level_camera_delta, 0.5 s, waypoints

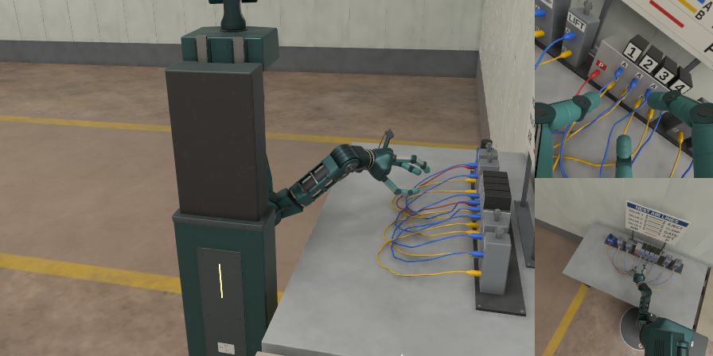R 409 707 1572, 93 36 -8, -8 -1 -100, 60, tips 0 -38 153, 33 19 152, -33 19 153. Base. Camera 874, -1 40 91, 100 4 0

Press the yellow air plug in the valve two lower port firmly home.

R497498501500500500501t500500500i500500500m500500500 B500500500
